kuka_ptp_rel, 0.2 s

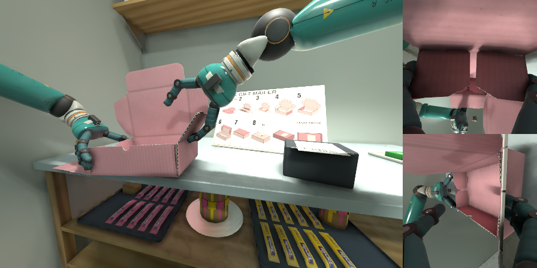R joints 123 49 -86 108 -95 26 9, 492 151 942, 17 80 -58, 0 -59 -81, 88, tips 0 -48 146, 12 56 147, -12 58 146. L joints 92 96 -88 82 -17 71 -19, 493 350 836, 2 -81 -59, 100 2 0, 126, tips 0 90 136, 12 -82 141, -12 -88 137. Torso joints 365. Base. Head 14 8. Camera 182 22 946, 96 24 -14, 24 -97 0

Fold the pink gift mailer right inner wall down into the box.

R: PTP_REL {A1 1.16, A2 -2.74, A3 -0.31, A4 -2.31, A5 0.80, A6 2.26, A7 0.16}
R: GRIP(74.2)
L: PTP_REL {A1 -0.04, A2 -0.04, A3 -0.01, A4 -0.11, A5 0.05, A6 0.07, A7 -0.08}
